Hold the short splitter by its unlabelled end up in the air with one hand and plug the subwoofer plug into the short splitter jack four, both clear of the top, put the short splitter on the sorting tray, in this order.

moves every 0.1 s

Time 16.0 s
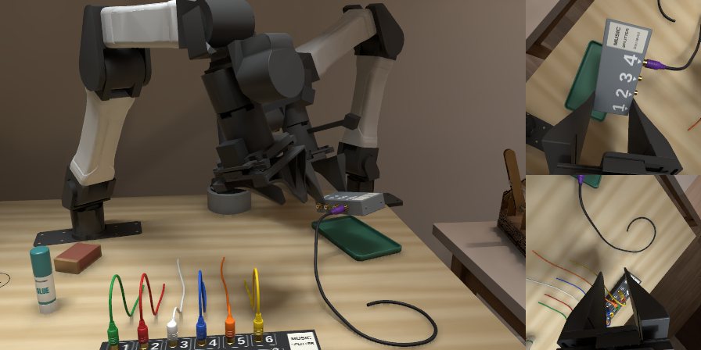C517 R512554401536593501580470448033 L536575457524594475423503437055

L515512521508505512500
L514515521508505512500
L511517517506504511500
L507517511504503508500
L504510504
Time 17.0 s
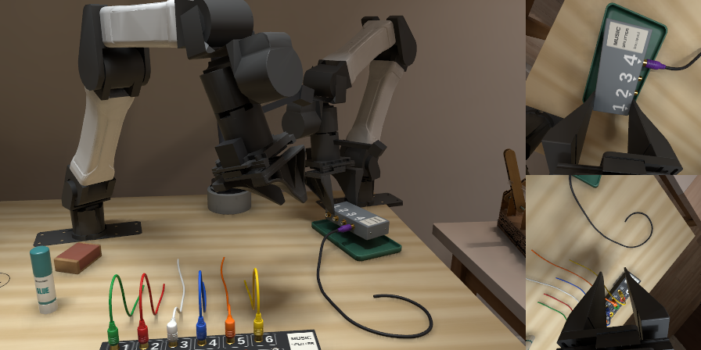C517 R512554401536593501580470448033 L541584467506599489418499442055

L499503495497500499500
L498508496497501499500
L499510496
L500509495
L500507495
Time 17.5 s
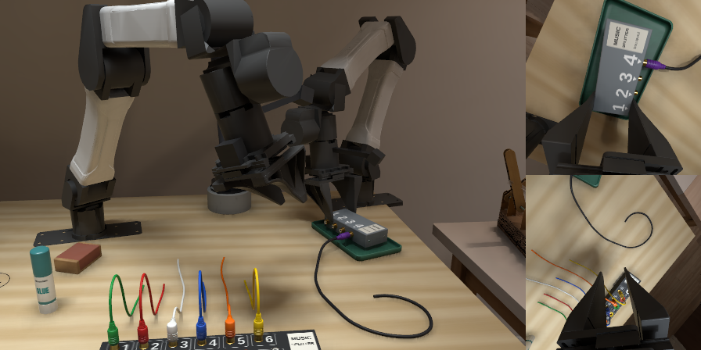C517 R512554401536593501580470448033 L541588468506599489418499443055

L500505495
hold
hold
L501501496497500499520
hold
hold
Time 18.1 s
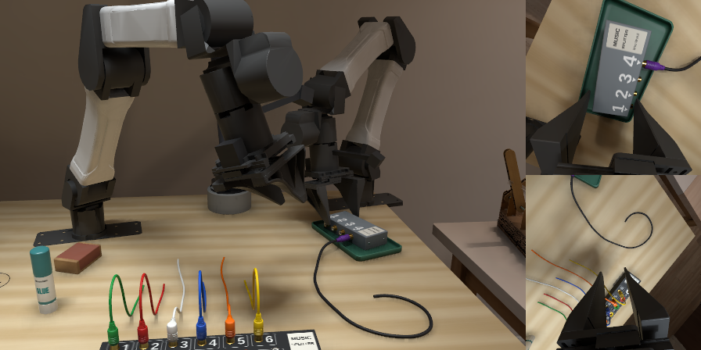C517 R512554401536593501580470448033 L541589467506599487418498443075

hold
L501498498499500499500
L500488500
L500475501500500500500
L499462500
L499457500
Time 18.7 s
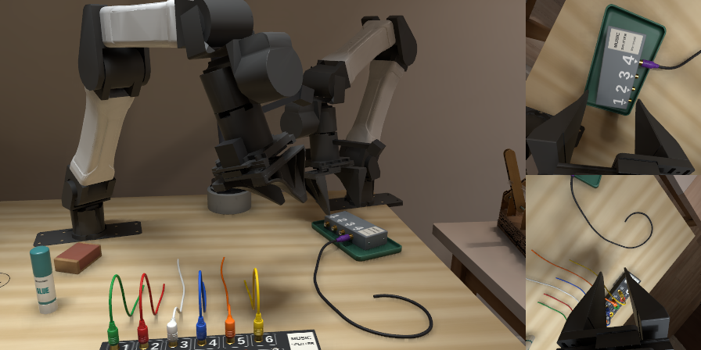C517 R512554401536593501580470448033 L541582467506599488418498443075

L500461501
L499468502
L499479501
hold
L500496500
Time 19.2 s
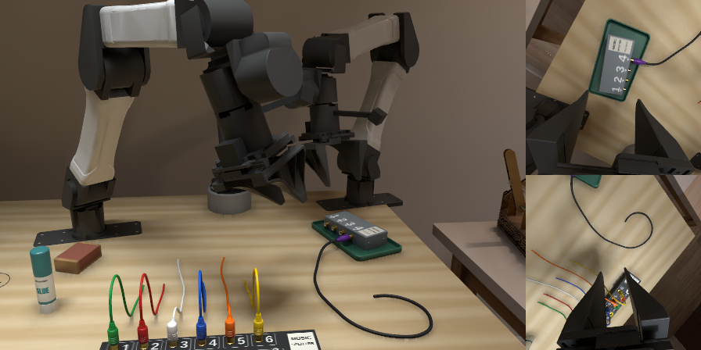C517 R512554401536593501580470448033 L541570468506599488418498443075

hold
hold
hold
hold
hold
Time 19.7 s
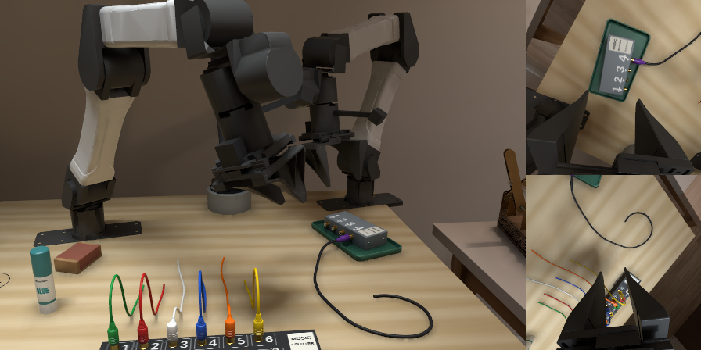C517 R512554401536593501580470448033 L541570468506599488418498443075

hold
hold
hold
hold
hold
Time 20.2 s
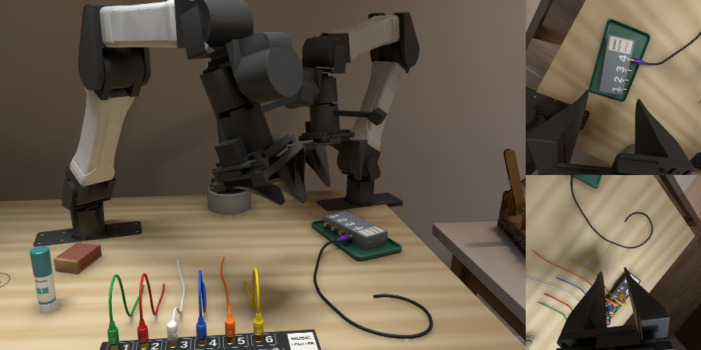C517 R512554401536593501580470448033 L541570468506599488418498443075

done
